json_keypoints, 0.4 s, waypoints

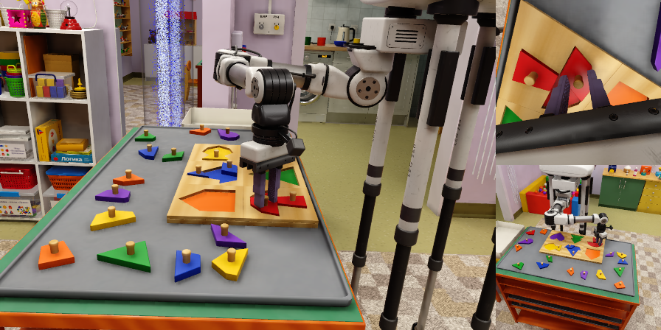R 513 369 47, 0 0 -100, 73 69 0, 28. Base. Camera 566 1123 388, -2 -94 -34, -100 0 4
{"arm": {"points": [513.2, 369.0, 166.6, 495.4, 352.2, 46.7, 530.1, 385.2, 46.4]}, "base": [0.0, 0.0, 0.000]}

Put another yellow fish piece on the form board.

{"arm": {"points": [524.6, 396.9, 209.6, 508.8, 378.4, 89.7, 539.7, 415.0, 89.5]}, "base": [-0.7, 0.2, 0.000]}
